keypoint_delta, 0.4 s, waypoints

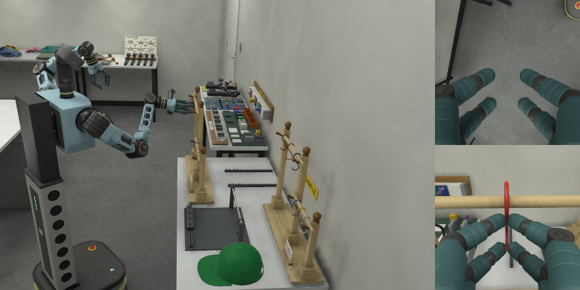R -116 676 1947, 98 17 10, 10 -1 -99, 0, tips 19 -9 131, 19 7 131, -19 7 131, -19 -9 131. L -630 607 2091, 30 94 18, -81 34 -48, 25, tips 18 21 131, 19 -21 131, -19 -21 131, -19 20 131. Base. Camera 1060, 2 42 91, 100 -5 0

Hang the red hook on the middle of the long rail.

R515514501499500501499500501t500503499i500493497m500492497r500508496 L500500500496502498503498502t500500500i500500500m500500500r500500500 B500500500
